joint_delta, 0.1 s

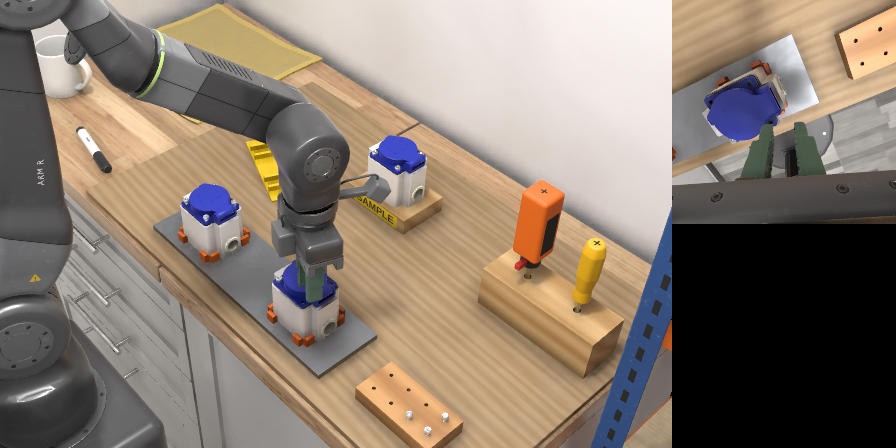R joints 15 20 107 1 54 4, 390 -152 141, 0 1 -100, -33 -94 -1, 19. Torso joints 487. Base. Camera -133 -793 991, 49 56 -67, 75 -66 1

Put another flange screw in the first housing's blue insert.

R564537468492494296500 B500500500
